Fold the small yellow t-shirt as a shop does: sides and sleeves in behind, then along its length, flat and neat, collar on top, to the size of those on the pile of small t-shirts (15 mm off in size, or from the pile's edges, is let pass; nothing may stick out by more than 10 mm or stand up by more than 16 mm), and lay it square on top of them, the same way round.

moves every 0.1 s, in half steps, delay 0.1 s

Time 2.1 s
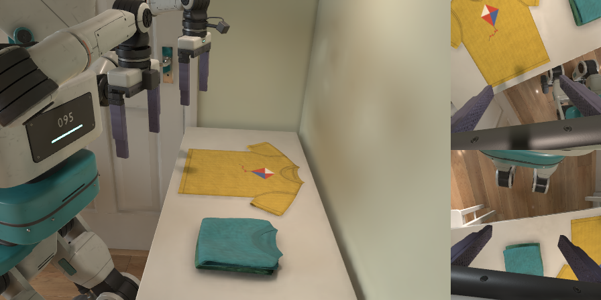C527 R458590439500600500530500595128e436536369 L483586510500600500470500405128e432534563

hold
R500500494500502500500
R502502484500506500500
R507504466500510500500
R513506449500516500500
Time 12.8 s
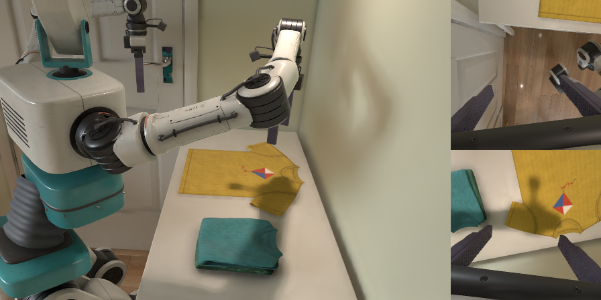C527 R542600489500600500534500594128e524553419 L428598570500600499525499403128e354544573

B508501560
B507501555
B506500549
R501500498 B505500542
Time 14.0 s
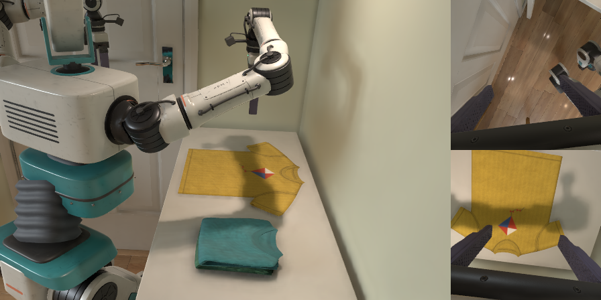C527 R528600536500600500502500600128e533553464 L394598577500600500554500416128e322543557

hold
R504500502 L508500497500502500500
R508500501500500500493 L521500491500504500493
R516502502 L537502485500506500500
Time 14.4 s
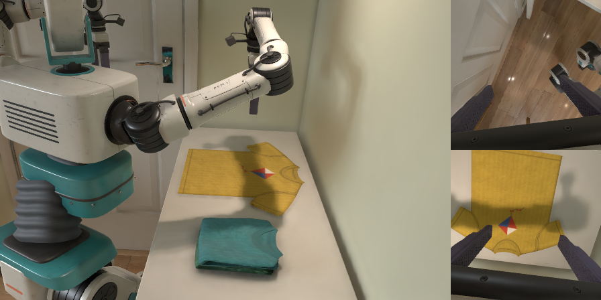C527 R528600537500600500502500600128e533553464 L395598576500600500553500415128e323543557

R523504503500500500486 L552502478500508500486
R528506505 L565504473500512500500
R532508507500500500480 L576508469500514500490e563478509
R534510507 L581514466500516500500e570478508
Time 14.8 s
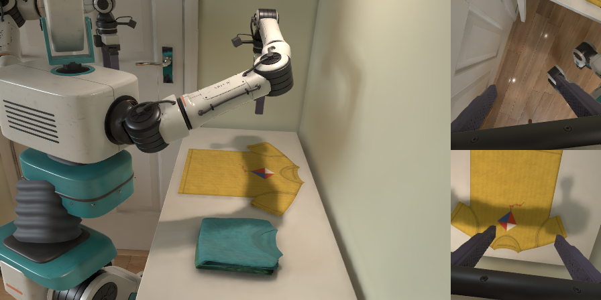C527 R534601537500600500502500600108e533554465 L407599571500600500547500412108e332540560

R536514506500500500493 L581514466500516500493e572484508
R536516506 L580518468501516498500e572492508
R534520506501500498493 L578520468499516497493e571496506
R532522507 L576522469499516497500e572500504
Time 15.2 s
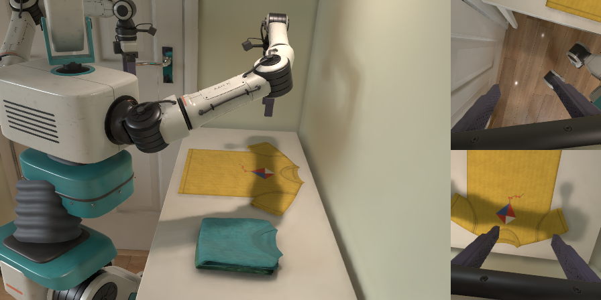C527 R541604539499600500502500600094e533555466 L425602564500600500536500407094e348537561

R532524507500500500493 L575524470501516498494e571502501
R532526507500498500500 L572528473501516498500e572506499
R531528504500498500494 L569528474500516500493
R531528504 L566530476500516500500
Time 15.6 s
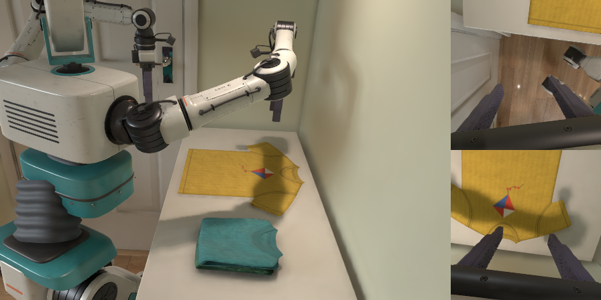C527 R548610540499600500501500600081e533558468 L441608558500600500524500403081e364537561

R530530506501500498493 L565532475501516498493
R528534505 L561534478501514498500
R526534504500500500493 L559536479501512498493e558518490
R526538504 L558544481498510499500e557520489
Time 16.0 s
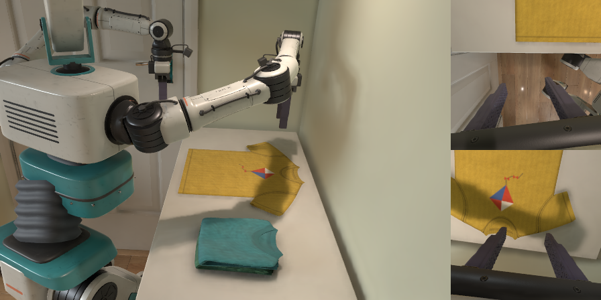C527 R555617541500600500501500600067e533561470 L455615552499600500513500401067e379541560

R526542506501500498493 L555550482498510499493
R524552505 L553560481501508498500
R524560504500500500493 L551566482501508498494
R523566503 L546570484501508498500
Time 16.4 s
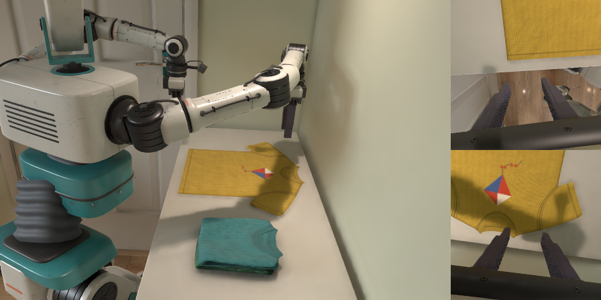C527 R560627542500600500501500600053e534565472 L467627548499600500506500400054e392547558

R520568504500500500494 L542570487501508498493e544538488
R516562502 L535562489501506498500e540534486
R514554504501500498493 L528552490500506500493e531532489
R508538501 L519536495
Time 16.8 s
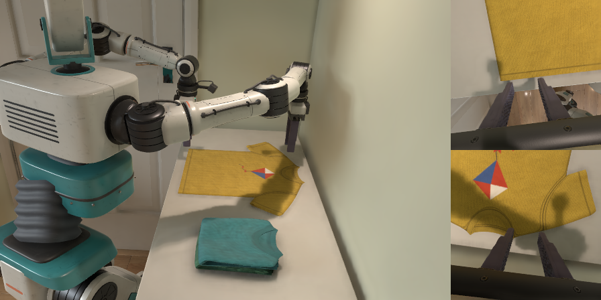C527 R564641543500600500501500600040e534572474 L475641545499600500500500400040e402556555

R504522500 L512522498501502498500
R504510500 L504510500
R502502501 L501504498
hold
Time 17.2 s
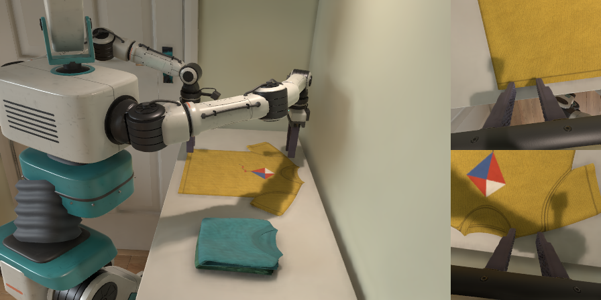C527 R565646543500600500501500600040e534574475 L478646544500600500499500400040e405560554

hold
R500506500 L500506500
R500514500 L500512500
R498520499 L500518500
R497520501 L498520499
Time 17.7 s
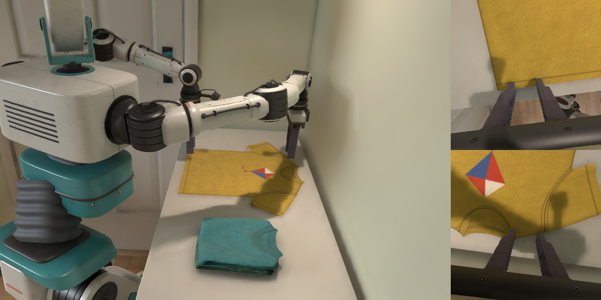C527 R565647543500600500501500600040e534575475 L478647544500600500499500400040e405561554

R499520502 L497520501
R499520502 L499520502
R500518500 L500518500
R500514500 L500516500
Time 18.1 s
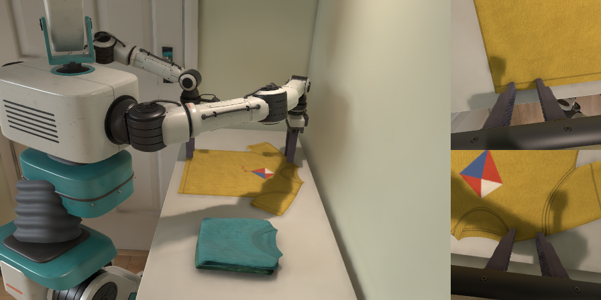C527 R565651543500600500501500600040e534577475 L477651544500600500499500400040e406563555

R500508500
L500502500
hold
hold
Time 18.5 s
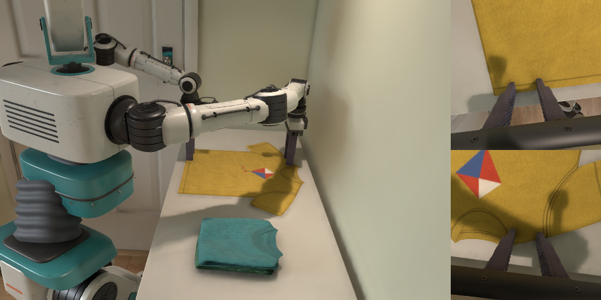C527 R565653543500600500501500600040e534578475 L477653544500600500499500400040e406564555

R500502500 L500504500
R500506500 L500506500
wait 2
R500504500499500502493 L500504500500500500493
hold
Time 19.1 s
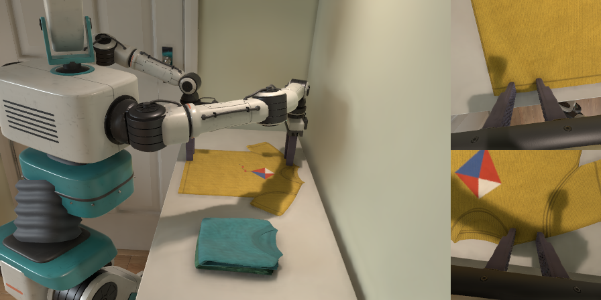C527 R565654543500600500501500600040e534578475 L477654544500600500499500400040e406564555

hold
R500504500500500500504
hold
hold
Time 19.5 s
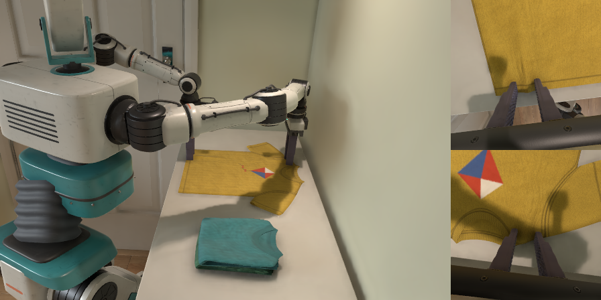C527 R565654543500600500501500600033e534578475 L477654544500600500499500400033e406564555

R500504500500500500496 L500504500499500502496
hold
R500504500500500500495
hold
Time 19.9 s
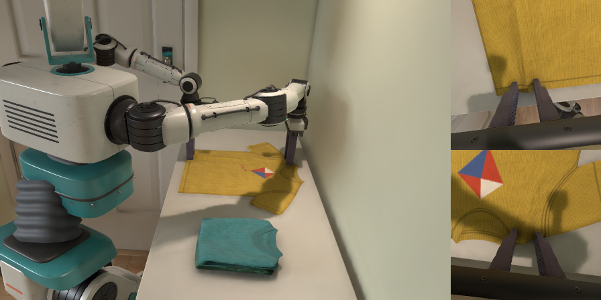C527 R565654543500600500501500600030e534578475 L477654544500600500499500400029e406565555

R500504500500500500495 L500504500500500500494
hold
R500504500500500500494 L500504500500502500495
hold
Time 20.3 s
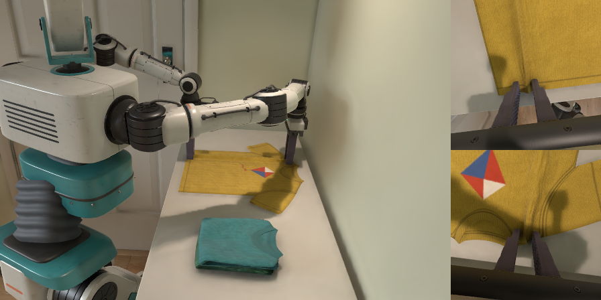C527 R565654543500600500501500600025e534578475 L477654544500600500499500400024e406565555

L500504500500500500500
R500504500500500500495 L500504500500500500495
hold
hold
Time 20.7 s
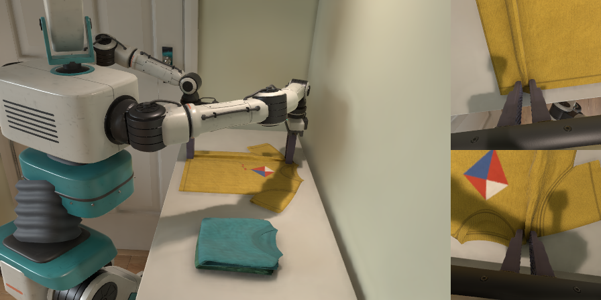C527 R565654543500600500501500600014e534578475 L477654544500600500499500400014e406564555

hold
R500504500498500499496 L500504500500500500495
hold
R500504500500500500500
R500504500500500500497 L500504500500500500497
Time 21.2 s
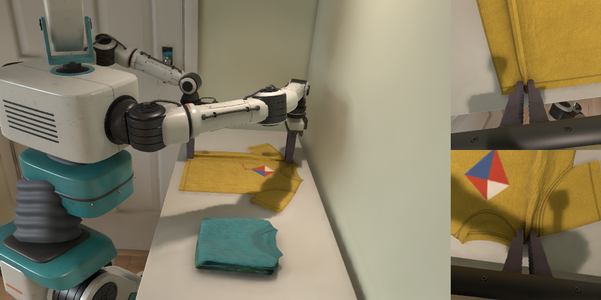C527 R565654543500600500501500600010e534578475 L477653544500600500499500400009e406564555

R500504500500500500497
hold
hold
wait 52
R500498500 L500498500
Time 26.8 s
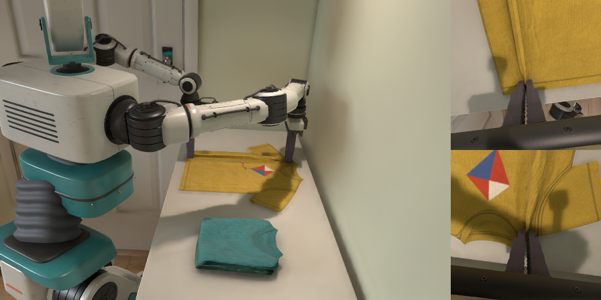C527 R565654543500600500501500600005e534578475 L477653544500600500499500400005e406564555

R500488500 L498490499
R502474501 L498476499e497482497
R502462501 L500464500e495476496
R500458500500500500495 L500458500e495476496
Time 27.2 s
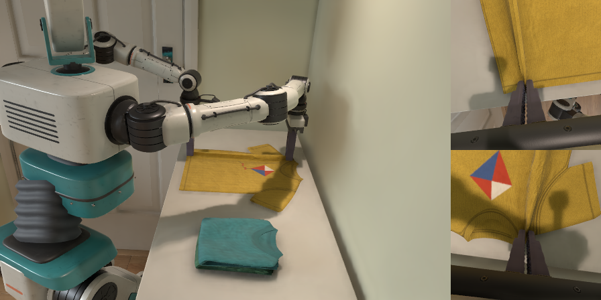C527 R565650543500600500501500600005e534577475 L477650544500600500499500400005e406563555

R501458498502502501500 L499456502e495476496
R502456496 L499456502502500501500
R502456494504502500500 L500456500504502500500
R501456492507502499500 L500456500506504500500
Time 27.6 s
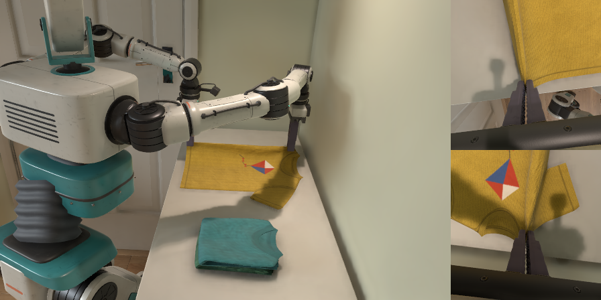C527 R565640543500600501502499600004e534573474 L477640544500600501498501400005e405557554

R501458487509504499500 L500458500508504501500
R502458486511504500500 L503458499511504500500
R504458484511504500500 L503458499513504501500
R503458482513506501500e510482454 L503458499513506499500
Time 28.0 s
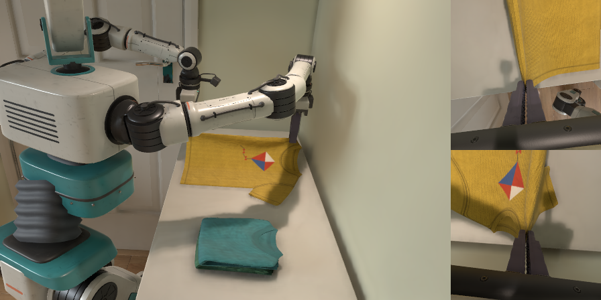C527 R565631540501600509505491600004e537569466 L477631544500600508495508400005e404552552

R503460482515508500500 L503460499515506500500
R502462479515506500500 L503464499515506500500e499466476
R502466479513506499500 L504468500515506500500
R502476486512506498500 L504474502512506498500
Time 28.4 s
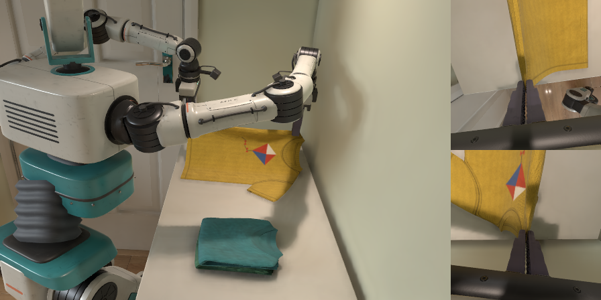C527 R566622536502598519509481598004e539567454 L478622544502598519491519402005e404545547

R502486490507504499500 L502484501507504499500
R502492496 L499492502
R501496498502500501500
R500500500
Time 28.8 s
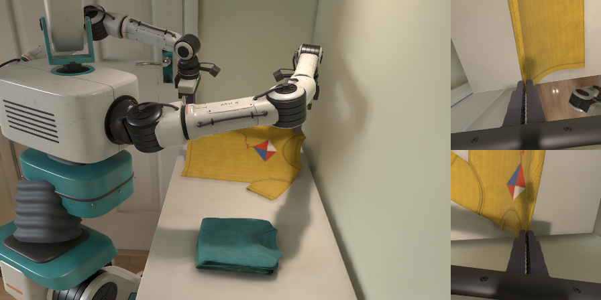C527 R566619534503597524512476596004e539567448 L479619544503597524489524404005e404542545

hold
hold
hold
hold
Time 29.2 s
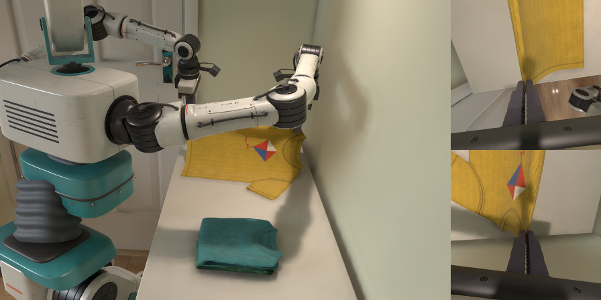C527 R566619534503597524511476596004e539567448 L478619544503597524489524404005e404542545

hold
hold
R501494498503500499500 L502494501502502501500
R500486494504502500500 L502486501504504500500
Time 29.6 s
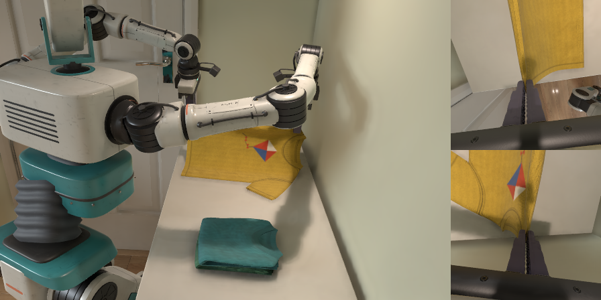C527 R566619534503597524511476596004e539567448 L478619544503597524489524404005e404542545

R502474486507506499500 L502474501509506499500
R502464479510508498500 L503464503512506498500
R502454475512510498500 L507454505512510498500
R501450470513512499500 L508450506514512497500
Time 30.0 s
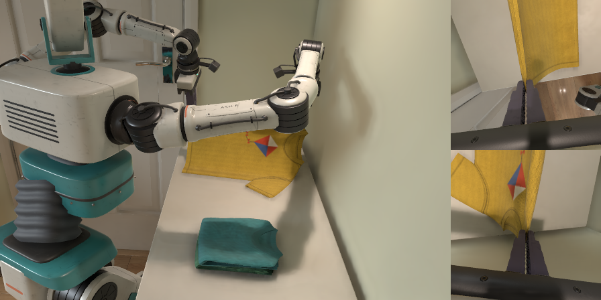C527 R566613530506595530515470594004e540567442 L479613545505595530484530406005e404539543

R501448466516514498500 L510448508516514498500
R501448461515516495500 L510448508514516497500e492488494
R499448461514516497500 L513448510515516495500e490490498
R499450461514518497500 L512450512515516495500e490484494
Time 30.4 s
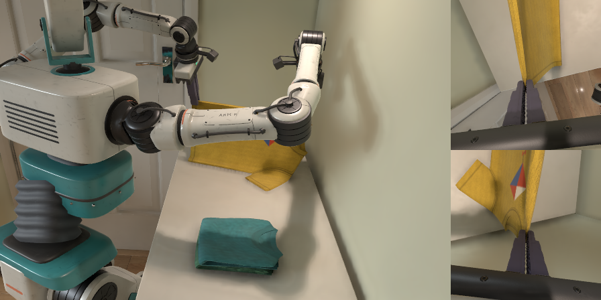C527 R567601523512591540524459588004e539569431 L482601546511591539475541412005e402535540

R498452458513518495500 L515452511515518495500e489480491
R496454457513518495500 L516454509513518495500
R494454456512520496500 L517454511513518495500
R495456455513520495500 L521454513513520495500
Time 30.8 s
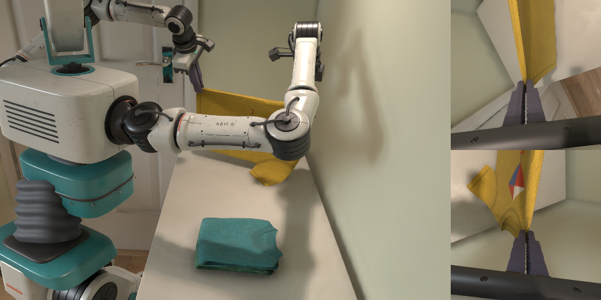C527 R566591514521586547534449579004e537572421 L485591549520586546466551421004e400532539

R492458451511522494500 L523456512514522493500
R490458450511524494500 L525458513514524493500
R488458450511524494500 L528458511512524492500
R487460447509526493500 L530458512510524491500e482492506
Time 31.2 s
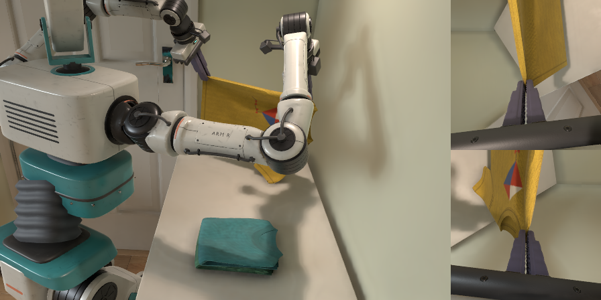C527 R564581503533580550544440567004e535576413 L490581551533580550456560433004e397530539

R483462447509526493500 L532462511510526491500e484494506
R482462449510526491500 L535464510510528491500
R482468454508524492500 L534468507509526493500
R484474461505522493500 L529474508507520494500
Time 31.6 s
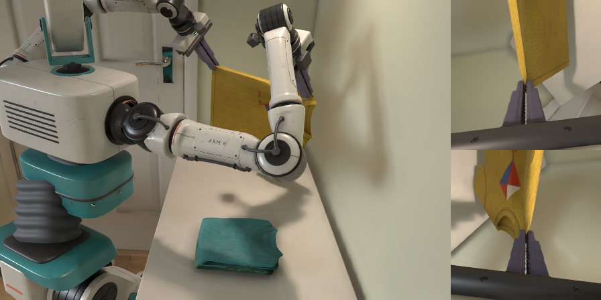C527 R560573491548573548552432552004e533579409 L497573554547574548448567448004e394529541

R488482471504516495500 L522480505505514493500
R492488484503510497500 L514488504504510495500
R497496492 L506494500
hold
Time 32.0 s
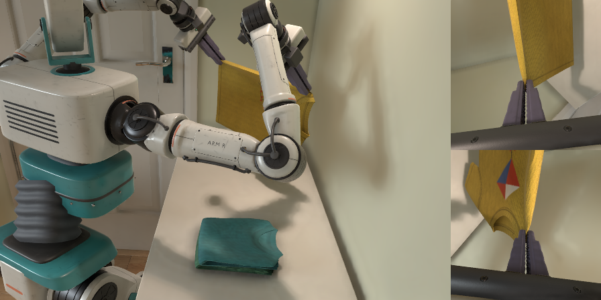C527 R558569486555570545554429545004e533579408 L501569554554571545445571455004e393530543

R500500500
hold
hold
hold
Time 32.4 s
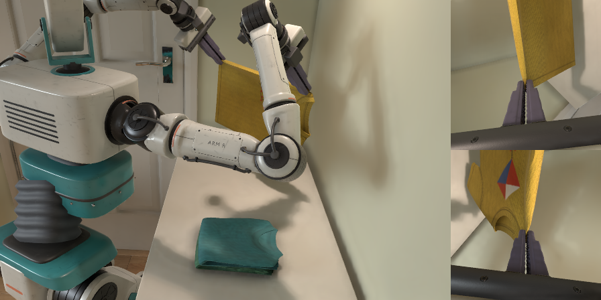C527 R558569486555571545555429545004e533579408 L502569554554571545445571455004e393530543

hold
hold
hold
hold
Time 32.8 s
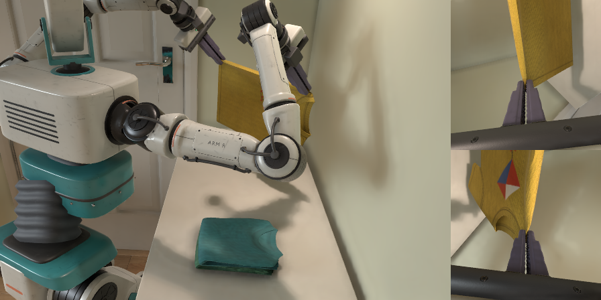C527 R558569486555571545554429545004e533579408 L502569554554571545445571455004e393530543

hold
hold
hold
hold
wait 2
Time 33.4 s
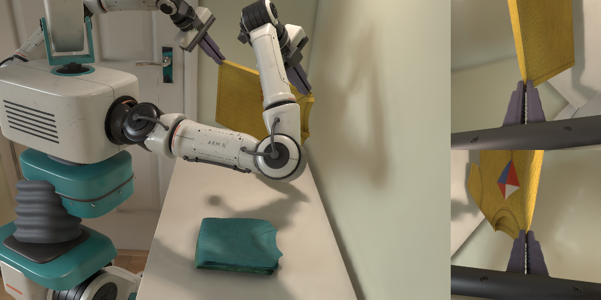C527 R558569486555571545554429545004e533579408 L502569554554571545445571455004e393530543

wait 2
R499500502 L499500502
B500500498
R498500504 L499500502 B500500497
R500500504 L497500503 B500500496
R500500506 L496500505 B500500495
R499500508500498500500 L495500507500498500500 B500500493
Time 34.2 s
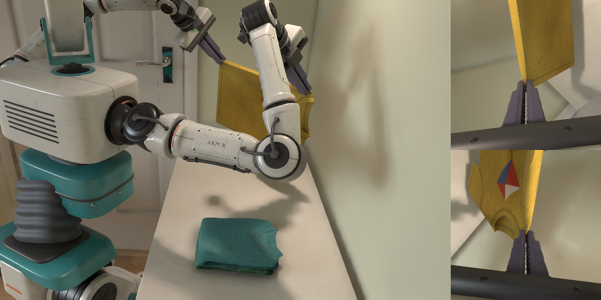C527 R558569486555571545555429544004e533579408 L502569554555571545445571456004e393530544

R498500510 L493500506 B500500492
R499500513500498500500 L490500509500496500500 B500500491
R498498516500498500500 L488500512 B500500490
R497500518500496500500 L488500512500496500500 B500500489
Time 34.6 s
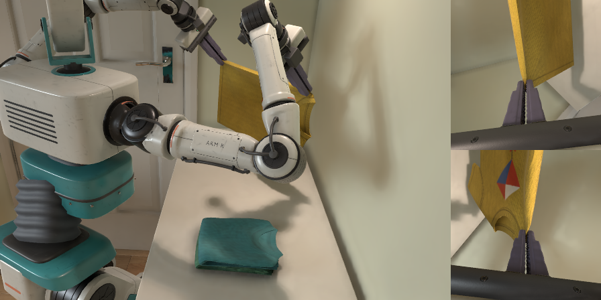C527 R558569484555571544555429544004e532578406 L503569553555571544445571456004e394530545

R496500520500496500500 L488500514500496500500 B500500488
R497500523500496500500 L485500515500496500500 B500500487
R496500526500496500500 L484500517500494500500 B500500485
R495500528500494500500 L482500516500494500500e486492503 B500500484
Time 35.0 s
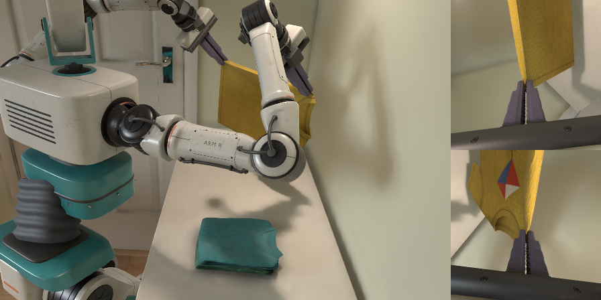C527 R558569483556571543556429544004e531576403 L503569553556571544444571456004e395530547

R494498530500494500500 L482500518500494500500e483492504 B500500484
R495498533502494501500 L480498522500494500500 B500500483
R494500534502494501500 L477500523500494500500 B500500482
R494500534501494498500 L477500523500494500500 B500500481
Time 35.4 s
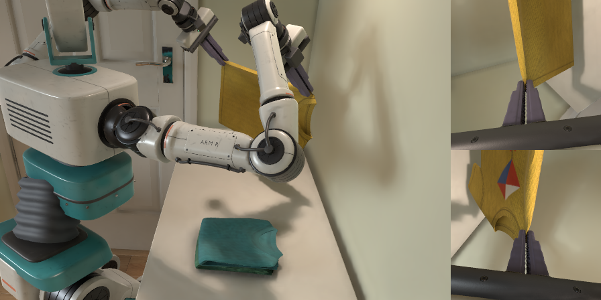C527 R558569482556571543556430544004e529573400 L504569552556571543444571456004e396529548

R493500538501494498500 L477500525500492500500 B500500480
R494500541500492500500 L477500525499492502500 B500500479
R494500541500492500500e505480515 L474500526499492502500 B500500478
R493500543500492500500 L471500527502492501500 B500500478
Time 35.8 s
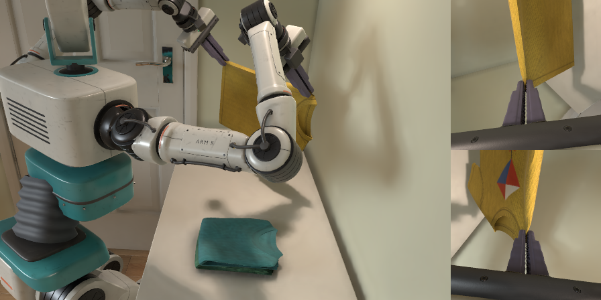C527 R558569481556571543556429543004e527570396 L505569551556571543444571457004e398528551

R492498544500492500500 L471498529502492501500 B500500478
R493500549500490500500 L472500532500490500500 B500500477
R493500549503490499500 L471500533500490500500e475494509 B500500477
R493500547503492499500 L470500531500492500500e473494508 B500500476
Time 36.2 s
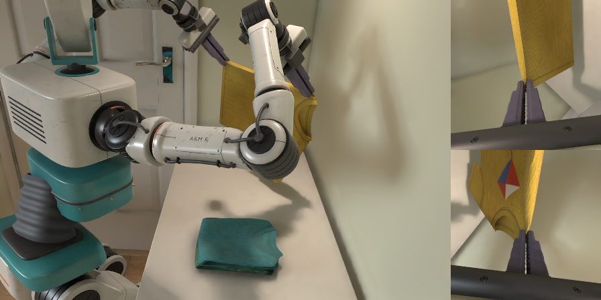C527 R558569481556571542556430543004e524566392 L505569551556571543444571457004e400528555

R493500549500492500500 L470500531500490500500 B500500476
R492500551500490500500 L469502533500490500500 B500500476
R492498551500490500500 L468500535500490500500 B500500476
R492498551500490500500e507480525 L467500534499490502500 B500500475
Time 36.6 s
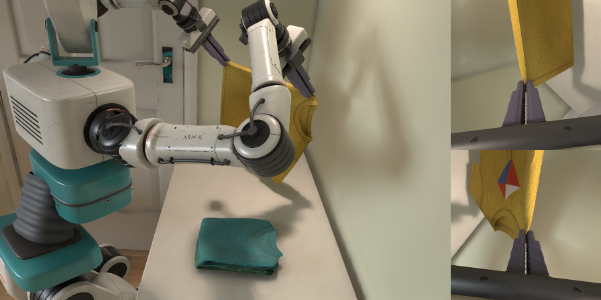C527 R559569480557571542556429543004e521563389 L505569551557571543444571457004e401527558

R491500553502490501500 L469500533501490503500 B500500475
R491500553503490499500 L469500533502490501500 B500500475
R491500553500490500500 L468498535500490500500e471496512 B500500475
R491498553500490500500 L467500534500490500500e471496512 B500500475
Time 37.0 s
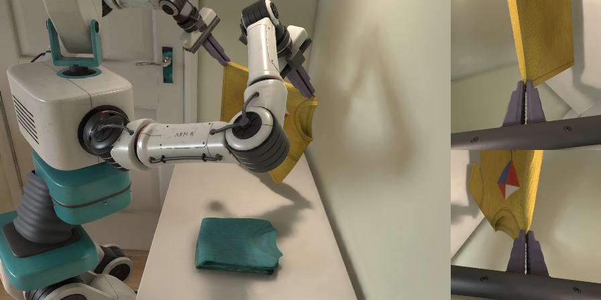C527 R559569480556571543557429543004e518559386 L506569550556571543443571458004e404527561

R491498553500490500500 L467500534500490500500e472498515 B500500476
R491500553501490498500 L468500535500490500500e474500515 B500500476
R492500551501492498500 L468500535500490500500e475500513 B500500476
R492500551502492501500 L469500533500490500500e475500513 B500500477
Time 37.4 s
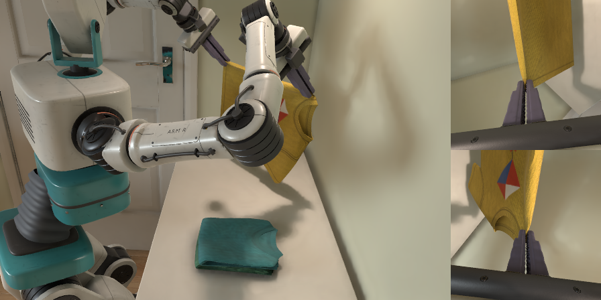C527 R558569480556571542556430543004e515556385 L505569550557571542443571458004e405527564

R492500551502490501500 L469500533500490500500e476500512 B500500477
R492500551500490500500 L469500533500490500500 B500500478
R493500547500490500500 L470500531501490503500 B500500478
R493498547501492498500 L472498532501490503500 B500500479
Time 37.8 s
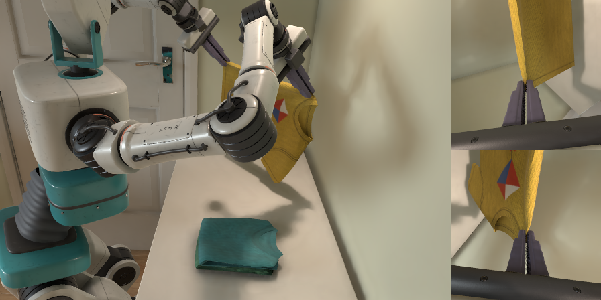C527 R558569480556571542557430543004e512553384 L505569550557571542444571457004e407527567

R493498547501492498500 L473500530500490500500 B500500479
R492500544500492500500 L473500530500492500500 B500500480
R492500544502492501500 L473500530500492500500 B500500481
R493500543502492501500 L473500528500492500500 B500500482
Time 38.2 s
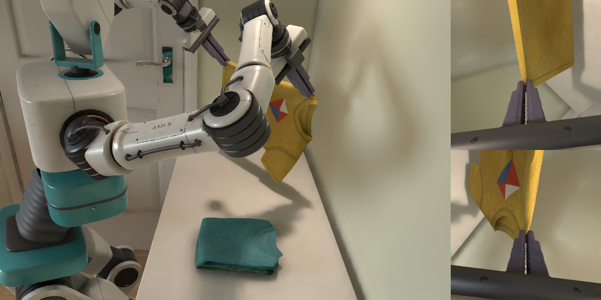C527 R558569481556571542556429543004e509551384 L505569551556571543444571457004e410528570

R494500541500492500500 L474500526500492500500 B500500483
R495500539500492500500e503488525 L476500527500492500500e477500508 B500500483
R494500536500494500500 L477500525500492500500 B500500484
R493500534501494498500 L478500521500494500500 B500500486
